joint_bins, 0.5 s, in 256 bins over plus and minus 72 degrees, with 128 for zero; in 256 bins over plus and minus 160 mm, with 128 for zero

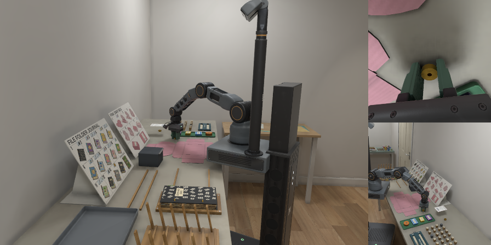R joints 19 67 61 0 53 -106, 618 -193 16, 0 0 -100, 100 -6 0, 24. Torso joints 576. Base. Camera -454 1479 581, 50 -84 -22, -86 -52 1

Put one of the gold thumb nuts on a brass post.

118 105 167 128 113 127 44 128 128 128 128
